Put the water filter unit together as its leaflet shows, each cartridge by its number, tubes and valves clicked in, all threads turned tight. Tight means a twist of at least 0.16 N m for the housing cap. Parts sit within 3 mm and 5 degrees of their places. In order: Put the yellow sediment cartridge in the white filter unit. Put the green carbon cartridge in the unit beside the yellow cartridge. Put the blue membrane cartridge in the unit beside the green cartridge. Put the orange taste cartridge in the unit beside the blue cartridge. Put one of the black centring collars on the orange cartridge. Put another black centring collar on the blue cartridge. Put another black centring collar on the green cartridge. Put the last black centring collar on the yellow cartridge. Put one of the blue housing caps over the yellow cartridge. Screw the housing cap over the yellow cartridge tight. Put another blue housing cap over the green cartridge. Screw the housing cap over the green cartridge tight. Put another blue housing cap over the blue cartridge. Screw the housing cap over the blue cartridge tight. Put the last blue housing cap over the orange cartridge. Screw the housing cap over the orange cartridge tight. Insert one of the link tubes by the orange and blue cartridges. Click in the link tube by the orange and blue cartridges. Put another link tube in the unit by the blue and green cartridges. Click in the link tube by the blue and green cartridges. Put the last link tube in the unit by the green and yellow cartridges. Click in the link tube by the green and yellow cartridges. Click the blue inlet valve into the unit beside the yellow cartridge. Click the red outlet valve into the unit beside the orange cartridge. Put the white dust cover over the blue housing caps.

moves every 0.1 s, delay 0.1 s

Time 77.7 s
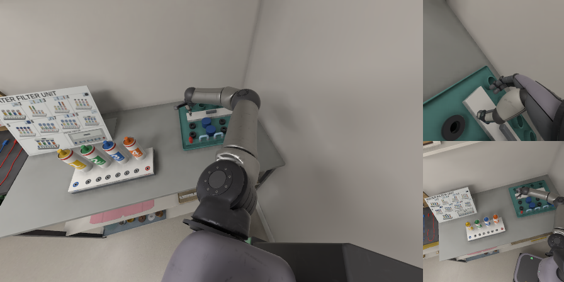C554 R463641408500600500466500594049t512509604i520570605m505570606r492534555e523570340 E429554

B516514460
B509508476
B504504488
B506505485
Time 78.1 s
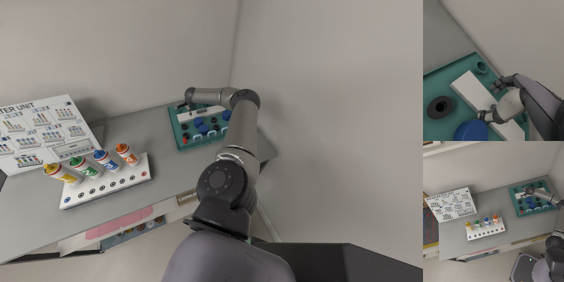C554 R464641409500600500466500594049t512509604i520570605m505570606r492534555e524570339 E429554

B513510470
B521515454
B526519442
B529521435
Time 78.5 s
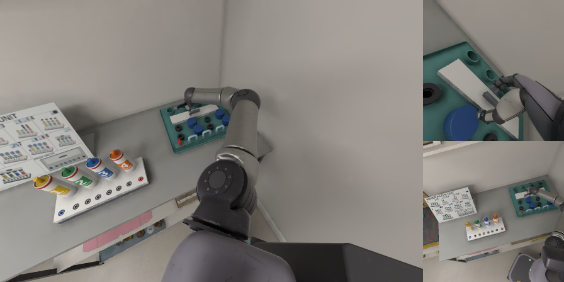C554 R463641408499600500466500594049t512509604i520570605m505570606r492534555e523570340 E429554

B529522433
B527520438
B522517448
B516512461
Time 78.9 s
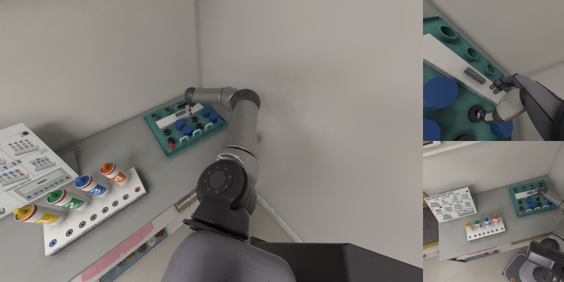C554 R463641409500600500466500594049t512509604i520570605m505570606r492534555e523570340 E429554

B509507478
hold
hold
hold
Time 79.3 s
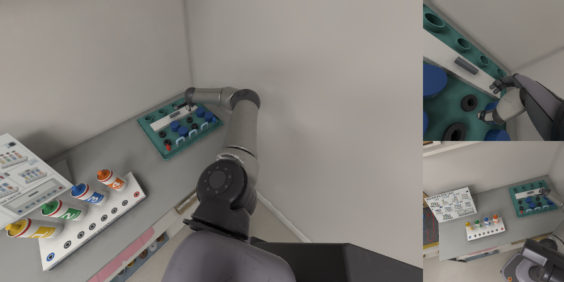C554 R463642408500600500466500594049t512509604i520570605m505570606r492534555e524570339 E429554

hold
hold
E509499
E532498
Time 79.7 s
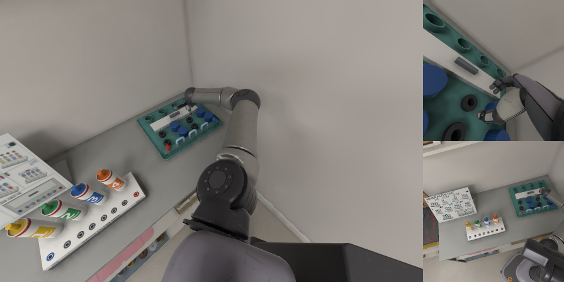C554 R463641408500600500466500594049t512509604i520570605m505570606r492534555e524570339 E429554

E565496
E596494
E616492
E617492
